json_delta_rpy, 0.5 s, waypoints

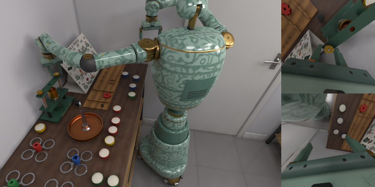R 236 159 374, 0 -1 -100, 0 100 -1, 110. L 211 754 223, 3 -2 -100, -14 99 -3, 41. Base. Camera -792 538 892, 71 -23 -67, -28 -96 4

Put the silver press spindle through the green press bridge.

{"right": {"position": {"x": 0.1, "y": -0.3, "z": 0.0}}, "left": {"position": {"x": 58.6, "y": -57.4, "z": 64.4}, "rotation": {"roll": 0.1, "pitch": -0.2, "yaw": 5.5}}}
